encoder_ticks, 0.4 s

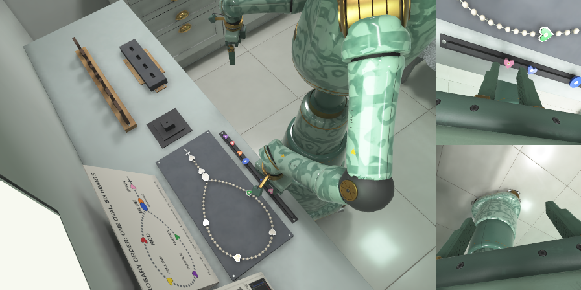R joints 6 -1 -8 84 34 -108 43, 364 -191 961, 0 0 -100, 0 -100 0, 110. L joints -18 53 -39 103 46 -64 -70, 150 341 915, 0 0 -100, 78 -63 0, 28. Torso joints 629. Base. Camera 146 757 1895, 18 -47 -86, -97 -21 -9
2112,2035,1958,2999,2437,817,2532,110,1838,2650,1604,3219,2570,1320,1256,28,629,0,0,2048

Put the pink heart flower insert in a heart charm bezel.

2112,2035,1958,2999,2437,817,2532,110,1857,2615,1590,3158,2555,1350,1226,28,629,0,0,2048
